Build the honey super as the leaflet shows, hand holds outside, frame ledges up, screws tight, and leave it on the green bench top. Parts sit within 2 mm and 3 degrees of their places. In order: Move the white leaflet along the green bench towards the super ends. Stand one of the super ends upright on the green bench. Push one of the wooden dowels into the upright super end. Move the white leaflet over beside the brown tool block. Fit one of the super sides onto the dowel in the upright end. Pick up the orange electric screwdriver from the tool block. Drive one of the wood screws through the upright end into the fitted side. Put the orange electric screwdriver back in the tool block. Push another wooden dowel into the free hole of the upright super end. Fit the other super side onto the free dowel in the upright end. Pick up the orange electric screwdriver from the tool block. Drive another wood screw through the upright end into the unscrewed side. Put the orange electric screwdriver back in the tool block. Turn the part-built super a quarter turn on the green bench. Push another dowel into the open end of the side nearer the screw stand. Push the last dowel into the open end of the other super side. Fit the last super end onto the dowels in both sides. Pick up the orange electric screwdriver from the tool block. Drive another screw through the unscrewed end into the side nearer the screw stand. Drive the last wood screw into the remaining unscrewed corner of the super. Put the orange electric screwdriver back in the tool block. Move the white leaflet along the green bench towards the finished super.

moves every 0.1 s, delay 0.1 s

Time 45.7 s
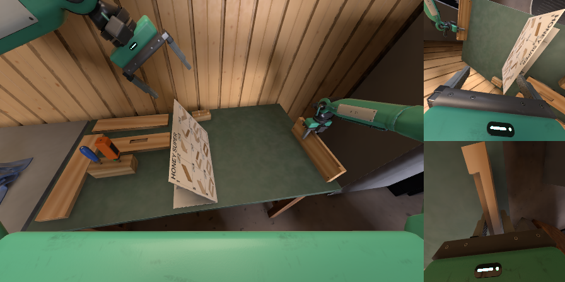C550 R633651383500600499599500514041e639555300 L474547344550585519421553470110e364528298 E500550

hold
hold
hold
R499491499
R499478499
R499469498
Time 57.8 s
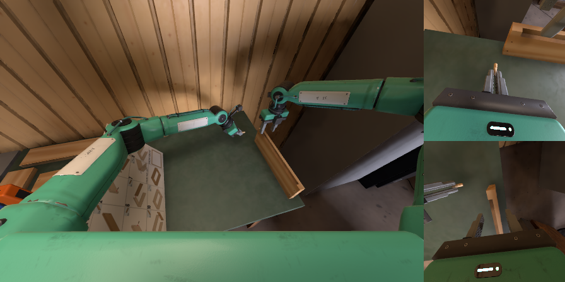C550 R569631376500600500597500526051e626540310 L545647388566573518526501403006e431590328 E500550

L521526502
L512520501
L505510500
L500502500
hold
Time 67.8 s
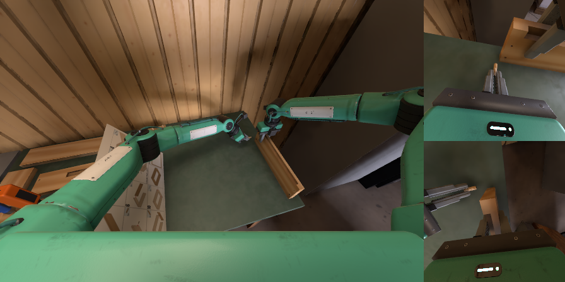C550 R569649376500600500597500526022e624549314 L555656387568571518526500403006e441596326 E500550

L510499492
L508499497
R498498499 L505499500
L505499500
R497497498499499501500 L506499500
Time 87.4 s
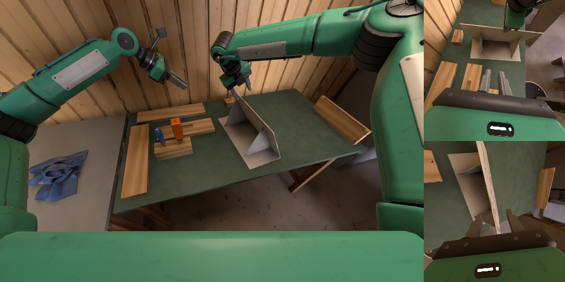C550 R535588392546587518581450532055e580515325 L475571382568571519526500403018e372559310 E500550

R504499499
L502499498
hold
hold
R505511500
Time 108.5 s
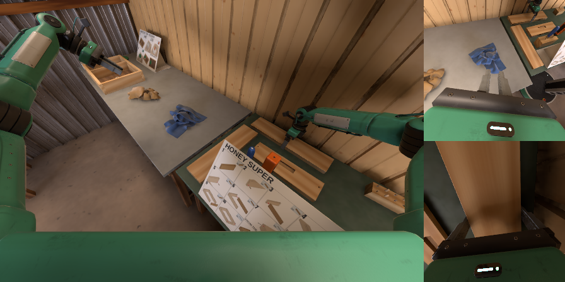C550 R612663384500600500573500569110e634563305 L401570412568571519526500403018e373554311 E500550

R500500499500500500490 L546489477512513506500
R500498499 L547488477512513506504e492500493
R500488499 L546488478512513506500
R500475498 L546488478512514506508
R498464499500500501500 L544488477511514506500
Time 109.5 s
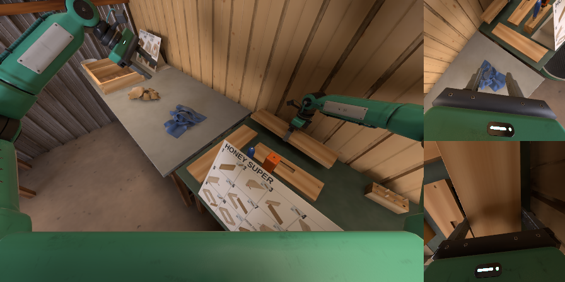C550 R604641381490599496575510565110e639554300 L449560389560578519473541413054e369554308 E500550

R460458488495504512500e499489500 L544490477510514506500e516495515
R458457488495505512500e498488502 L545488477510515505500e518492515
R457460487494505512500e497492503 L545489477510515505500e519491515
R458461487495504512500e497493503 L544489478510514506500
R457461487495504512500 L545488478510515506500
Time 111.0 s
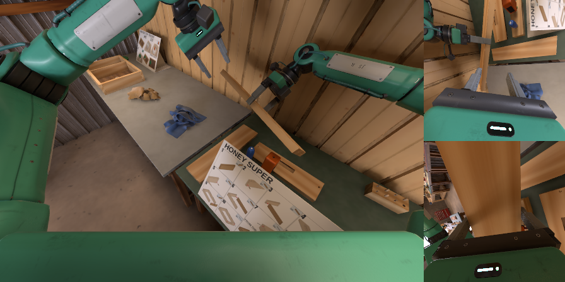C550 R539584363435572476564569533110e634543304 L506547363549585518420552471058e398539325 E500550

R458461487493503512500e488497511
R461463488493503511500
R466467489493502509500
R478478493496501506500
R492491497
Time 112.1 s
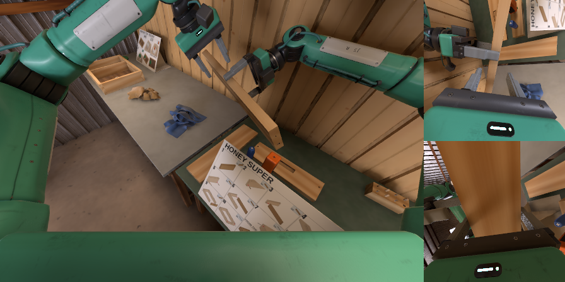C550 R517564357420553471550585518110e629540309 L506546363550585518420553471058e398539325 E500550

L498499499
L497499498
L497499498
hold
hold
L509509502
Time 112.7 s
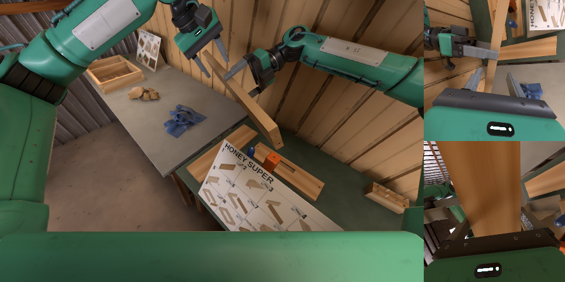C550 R517564357420553471550585518110e629540309 L505546363550585518420553471058e398539325 E500550

L519521506500500499500
L524530508
L522533507
L518529504e512514506
L513522503e509509504
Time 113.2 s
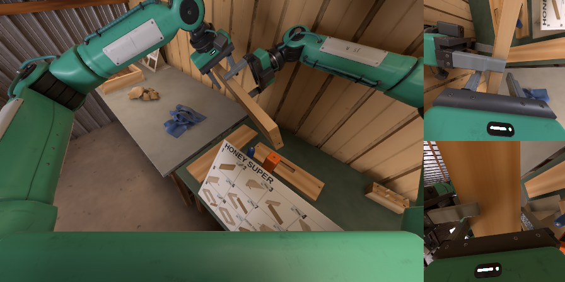C550 R517564357420553471550585518110e628540309 L515560366550585518421553471058e403545328 E500550

L506511500
L501504499
hold
L499499499501500500460
L499499498500500500460
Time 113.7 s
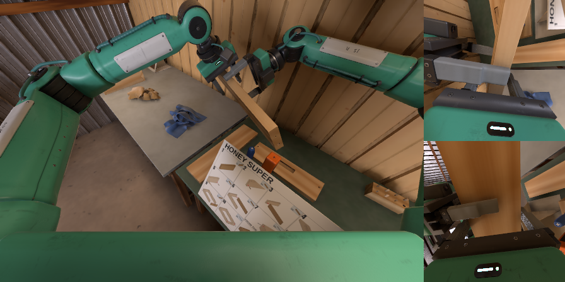C550 R517564357420553471550585518110e629540309 L518564367550584519421554471056e406547329 E500550

L499499498500500500460
L499499498500500500466
hold
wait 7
R499499498500500500510
hold
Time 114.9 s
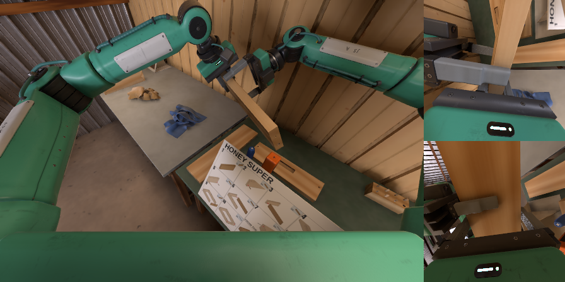C550 R517564357420553471550585519110e628540309 L518564367550584518421554471022e406547329 E500550

R502497500 L499498499
R507493501
R513489503
R520485506
R528480509
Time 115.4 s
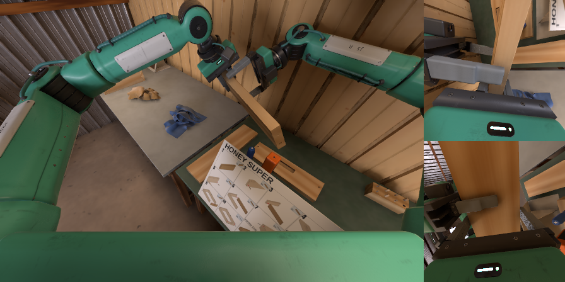C550 R519562358421553470550585519110e629540308 L519564367551584519422555470022e406547329 E500550

R536474513
R532476511
R513490503
hold
hold
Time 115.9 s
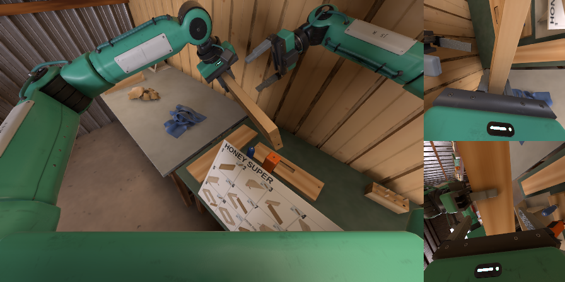C550 R531554362420553471550585518110e632538305 L518565367550585519420553471022e406547329 E500550

hold
R499499498
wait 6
R498499498
hold
hold
hold
R499479498 L479498498
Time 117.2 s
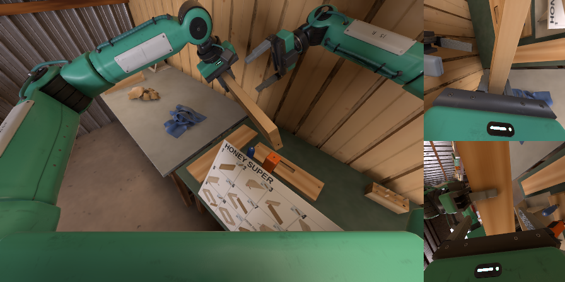C550 R531554362420553471550585518110e632539305 L518565367550585519420553471022e406547329 E500550

R499459498e492482503 L459498498
R497450498e490477503 L448497498
R496455497 L448495497
R499472498 L452496498
L453498499
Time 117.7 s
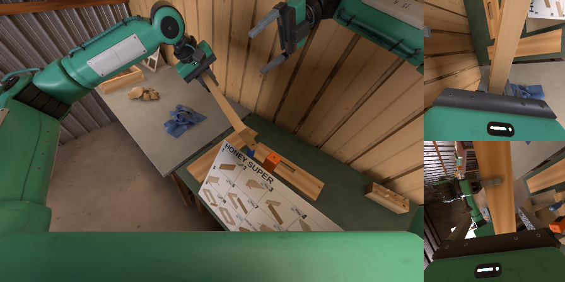C550 R531535362420553471550585518110e630529305 L497564367550584519421554472022e387551321 E500550

R501499499 L453498499e467506479
L452498498e469503478
L453498498e469503476
L457498498
L473497499
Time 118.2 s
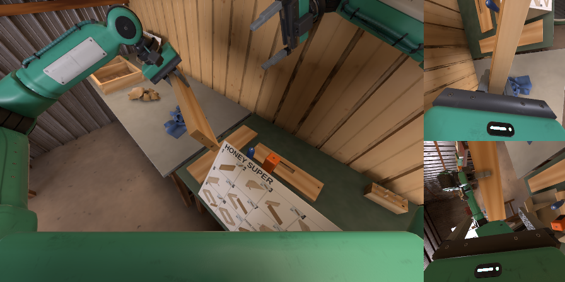C550 R531535362420553471550585518110e629530305 L472565367550584519421554472022e370554309 E500550

hold
hold
hold
hold
hold
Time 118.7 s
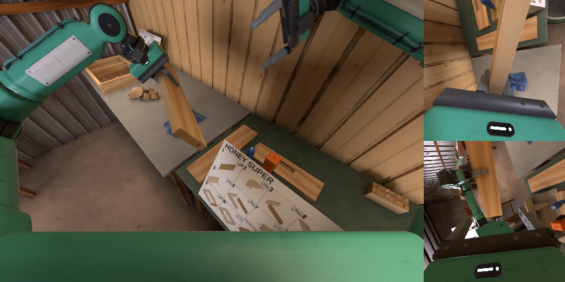C550 R531534362420553471550585518110e629530305 L468564367550585519421553471022e369554308 E500550

hold
B497496496
L500497498499500499500 B493490488
B487483479
B482476471
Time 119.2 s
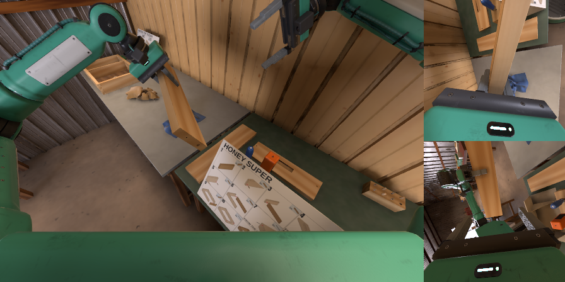C550 R531534362421553471550585518110e633529302 L468565367551584518421554471022e373554307 E500550

B477469463
B472463455
B467459448
B463454442
B461451438
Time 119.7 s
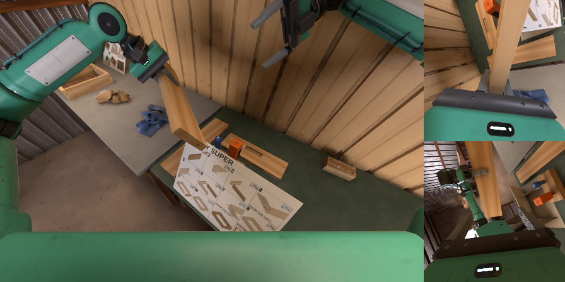C550 R532534362420553471550585518110e634529300 L468564367551584518421554471022e374554308 E500550

B458447434
B455445430
B454444429
B454444429
L499497497 B455445430
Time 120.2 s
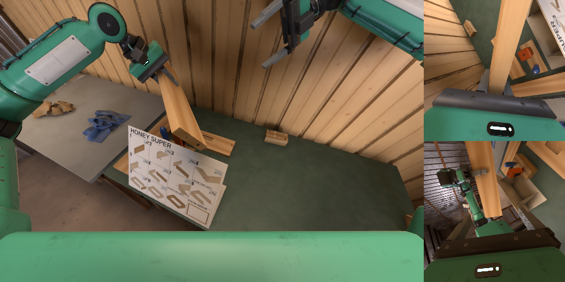C550 R531534362420553471550585518110e634529299 L468564367550584518421554471022e374554308 E500550

B456446431
B458448434
B461452440
B465456445
B469460450
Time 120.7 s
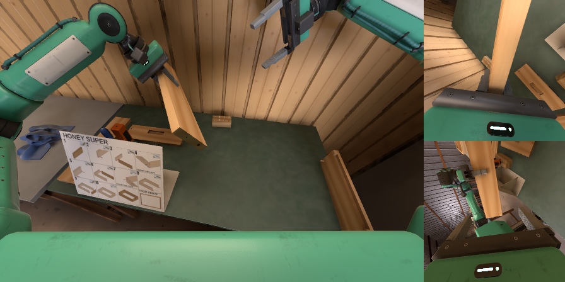C550 R531534362420553471549585518110e628530305 L468564367550585518421553471022e368554308 E500550

B474466457
B478472465
B483478473
B489485481
B495492490
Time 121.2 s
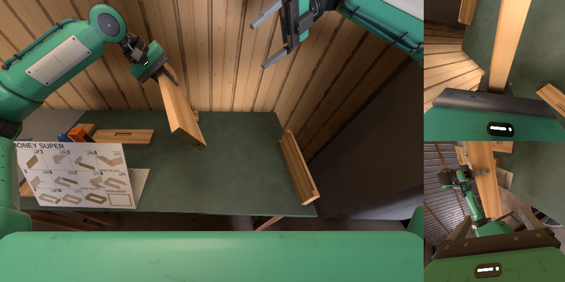C550 R531534362420553471550585518110e629530305 L467564368550584518421554471022e369554308 E500550

hold
hold
hold
hold
hold
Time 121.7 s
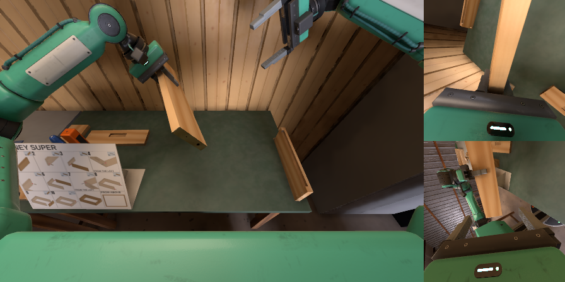C550 R531535362420553471550585518110e630530305 L468565367551584518421554471022e370554307 E500550

hold
hold
hold
hold
hold
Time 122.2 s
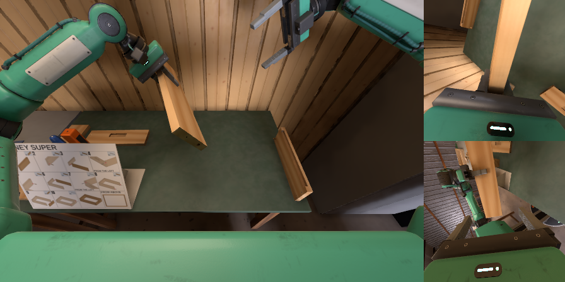C550 R531534362420553471550585518110e629530305 L468564367550584518421554471022e369554308 E500550

L510511502495494501500
L520525506491489503500
L526533508490486505500
R504503500500500499488 L526531508491487505500
R515518501501501494500 L525530506491486504500
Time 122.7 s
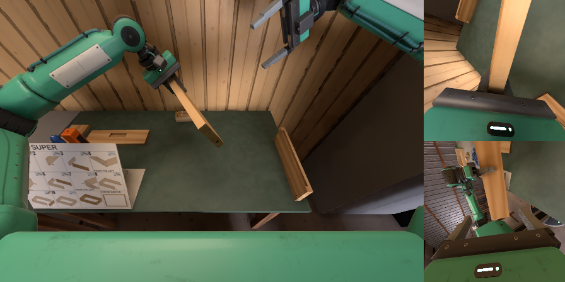C550 R531534362420553471550585518110e629530305 L475574370544588517424547455022e375555313 E500550

R527535503501503488488 L525529506491486504500e528503519
R535544504501504484500 L525529507491486504500
R537543505502504484488e508501493 L525528507492487504500
R537544506502503484500e508499492 L525529507492486504500
R536543506502503484488e507504494 L525529507493486505500
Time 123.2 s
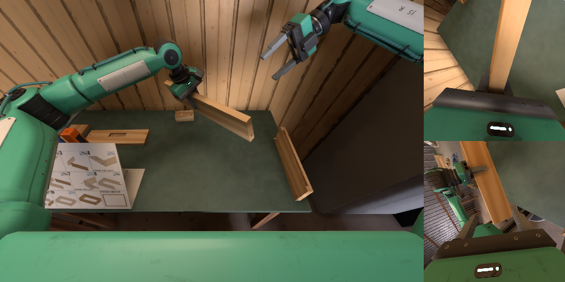C550 R547554365433571476569571517079e634531300 L489593375531594512438530427022e393557324 E500550

R537544505502504483500e506505495 L525530507493485505500
R537542506502505484495 L524529507494485505500
R536542506503505484500 L523529507494485505500
R536542505503505484488 L523530507494486505500
R536542505503504485500 L522530507495486505500
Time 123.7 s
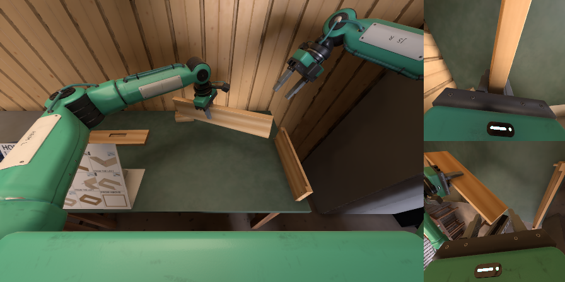C550 R567578369455588484587547513052e639534296 L503610380518598507460514409022e412562331 E500550

R536543506504505485500 L521531506495485505500
R535543506504505484500e502505499 L520531506496485505500
R534543506504505484500e500503501 L520533505496485505500
R532543505504505485500 L518534505497485506500
R530545505505505485500 L515535504497485505500
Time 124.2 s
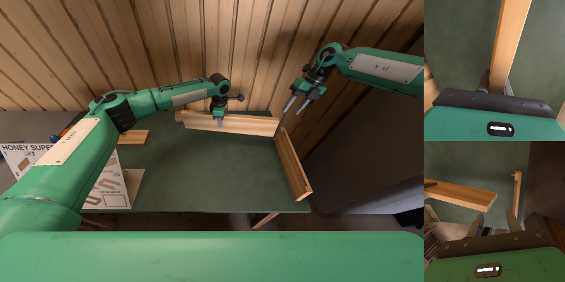C550 R586601373479598492598521507050e641537294 L514629384506600502487502401022e433570334 E500550

R528547504505505485500 L510533502498490503500
R523545504505505487500 L504530500499495501500e518515497
R513542501503503491500 L500528499e511513497
R504536500 L498524499
R500521499 L499516498
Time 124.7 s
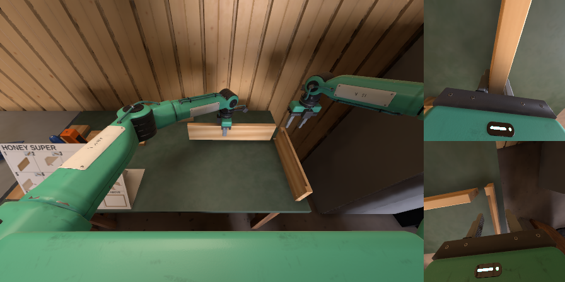C550 R597623375499600500600501501050e640542295 L518645386500600499501499400022e441576332 E500550

R499507499 L499508498
L500503499501500500500
L499502499
L499501498
hold
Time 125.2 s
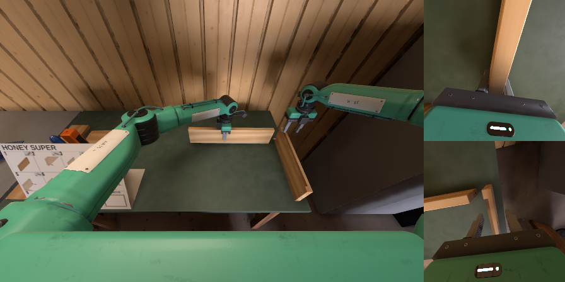C550 R598629375500600500600500501050e640545297 L518652386501600500500500400022e442580332 E500550

hold
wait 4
R500498498
hold
R499498499
hold
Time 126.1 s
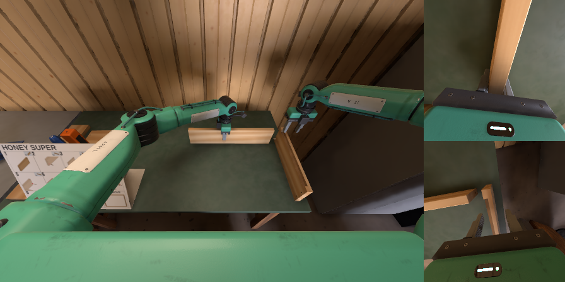C550 R598629375500600500600500501050e640544296 L518652385501600500500500400022e442580332 E500550

R499498499
hold
L499500499
L499501499
hold
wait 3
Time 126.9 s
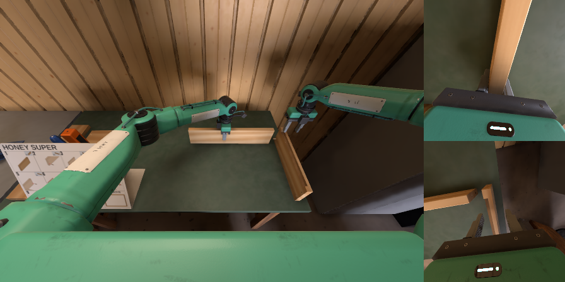C550 R598629375500600500600500501050e640545297 L518652386501600500500500400022e443580332 E500550

hold
L498500499
L498498499
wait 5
R494511499500501500500e494503508
R490524499500502500500e491507512
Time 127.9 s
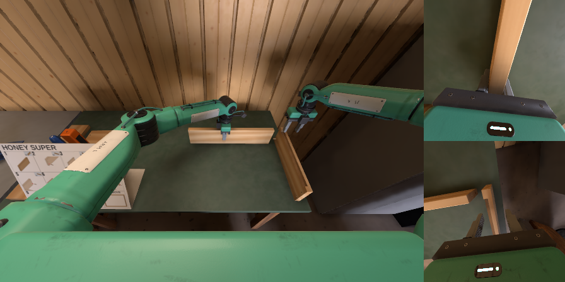C550 R598629375500600500600500501050e640544297 L518652386501600500500500400022e442580331 E500550

R491531500 L499498499
R496531499
R498532499501500500500
R499529499
R499518499
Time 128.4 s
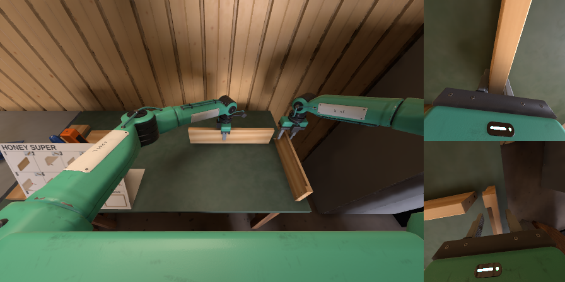C550 R595646375500600500600500499050e637551302 L518652386501600500500500400022e442580331 E500550

hold
hold
R500498498500500500460
R500498498500500500460
R499498499500500500460
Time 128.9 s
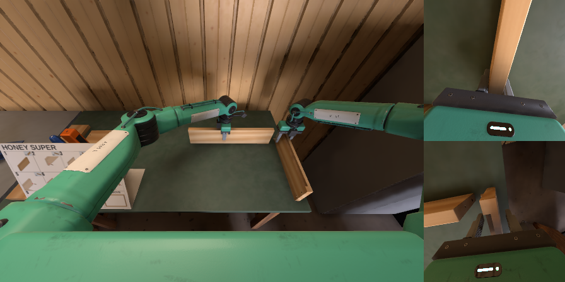C550 R595649375500600500600500499049e637552302 L518652386501600500500500400022e442580331 E500550

R499498499500500500473
hold
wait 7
L506498502
L512498505500501501500
L514498504
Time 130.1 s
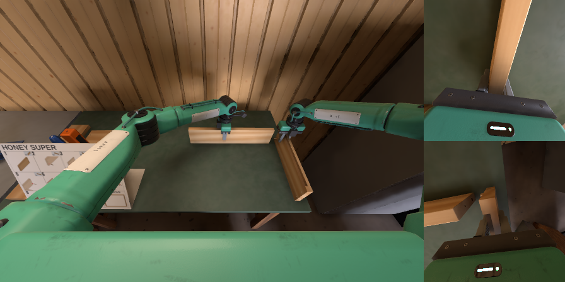C550 R595649375500600500600500499022e637552302 L520652387501600499500499400022e447580331 E500550

L511498501
R498499499 L508498499
L505498498
R496498499500499501500 L505498498
R495499499500499502500 L505498499
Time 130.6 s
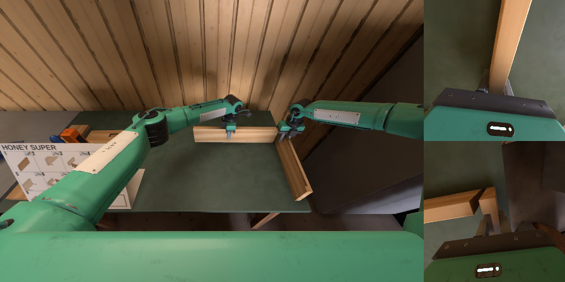C550 R595649375500600500600500499022e636552302 L525652388501600500499500400022e451580331 E500550

R494499499500499503500 L507498498
R493499499 L508498497
R492498499500498504500 L509498497
R490498499 L511498497
R488498499501497505500 L512498497
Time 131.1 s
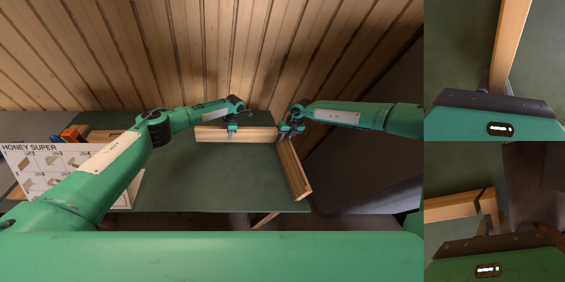C550 R595649375499600500600501499022e637552302 L527652388501600500499500400022e455580330 E500550

R487498499501497506500 L513498496
R485498499501496507500 L514498496
R484498499 L514498495
L513498495
hold
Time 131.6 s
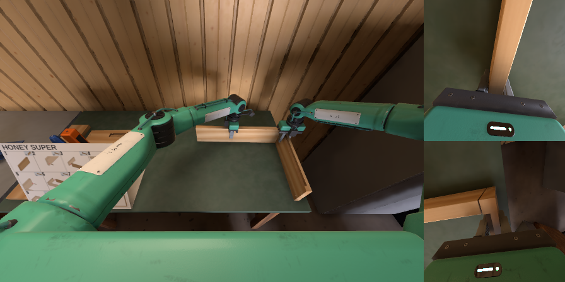C550 R595649375499600500600501499022e637553302 L528652389500600500498500400022e457580330 E500550

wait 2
R487498499500497505500 L509498494
R491498499500497503500 L505498494
R495498499500498501500 L501498495
R498498499501500500500 L498498496e502498500
L497498497e503498500
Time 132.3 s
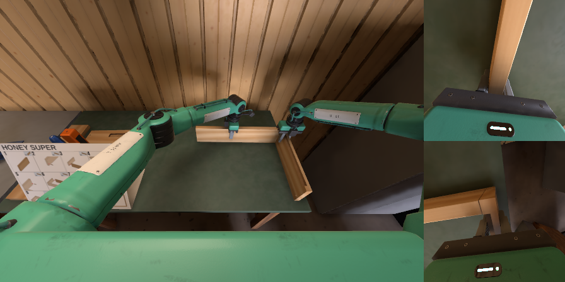C550 R595649375500600500600500499022e636552302 L528652388500600500499500400022e455580330 E500550

Le503499499
R499498499
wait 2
R497498499 L501498498
R495498499500499502500 L503498498
R493499499500499503500 L505498498
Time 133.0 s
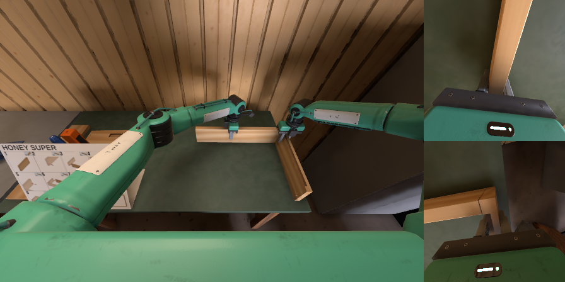C550 R595650375500600500600500499022e636553302 L527652388500600500499500400022e455579330 E500550

R491498499500498504500 L508498498
R489498499500497505500 L510498497
R487498499500497506500 L512498496
R485498499500496507500 L513498496
R483498499500495508500 L515498495
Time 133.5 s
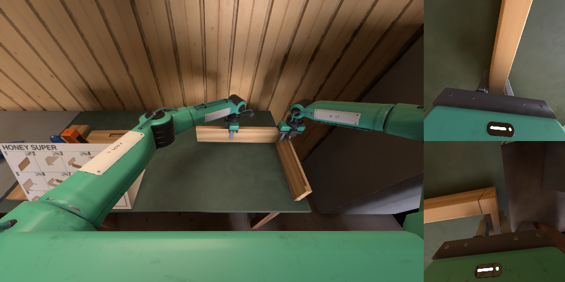C550 R595650375499600500600501499022e637553302 L528652388500600500498500400022e456580330 E500550

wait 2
L514498494
R483498499501496507500
R486498498501497505500 L510498494
R490498498501498503500 L506498494
R494498498500498501500 L502498494
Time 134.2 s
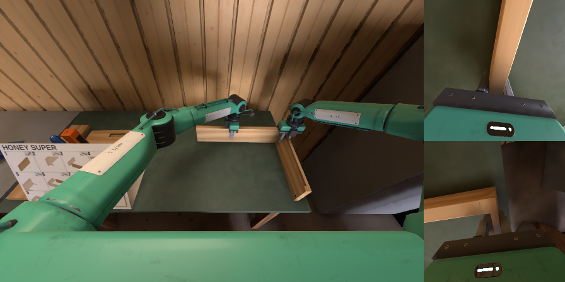C550 R595650375499600500600501499022e637553302 L528652389500600500498500400022e457580330 E500550

R497498498500499500500e496498504 L499498494
R498498499500500499500 L499498496
L499498497
R499498499
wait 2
R499498499500500500526 L499500498500500500526
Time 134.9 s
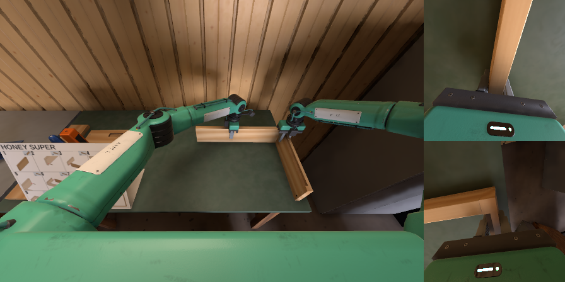C550 R595649375500600500600500499022e636551302 L528651387500600500499500400022e455579330 E500550

hold
hold
hold
hold
hold
R499492498 L499491499e504493500
